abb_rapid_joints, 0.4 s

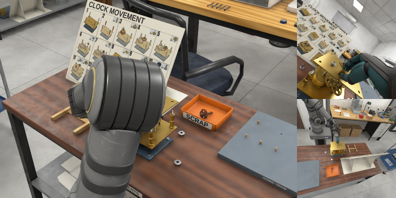R joints -120 -17 -70 138 -107 51 130, 418 220 160, 44 13 -89, 90 -5 43, 9, tips 12 32 103, 19 53 105, 6 53 105. Torso joints 531. Base. Camera -143 -296 702, 63 52 -57, 63 -78 -1
MoveAbsJ [-120.0,-17.5,-69.9,138.1,-106.8,51.4,130.2], vmax, fine, tool0;
g_MoveTo 8.8;
Set_thumb [12.3,31.5,103.4];
Set_index [19.3,52.9,105.2];
Set_middle [6.1,52.8,104.9];
Set_torso [530.6];
Set_base [0.0,0.0,0.0];

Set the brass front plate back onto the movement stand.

MoveAbsJ [-122.9,-14.7,-73.5,138.9,-108.9,50.4,134.1], vmax, fine, tool0;
g_MoveTo 0.0;
Set_thumb [15.1,49.6,95.6];
Set_index [18.0,42.4,101.4];
Set_middle [4.6,42.0,99.9];
Set_base [-0.1,-0.1,0.0];
